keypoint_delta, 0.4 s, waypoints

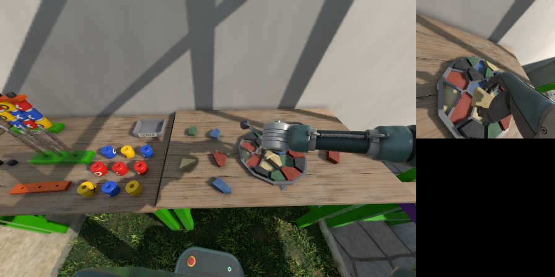R 240 475 350, 0 100 1, 64 -1 77, 35, tips 15 22 124, 23 73 125, 6 72 125, -10 43 55, -22 42 51. Base. Camera 551, 0 74 67, 100 0 0

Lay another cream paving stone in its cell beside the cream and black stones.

R520518470504500515497500479t502524493i499487497m500489497r500500500l500500500 B500500500
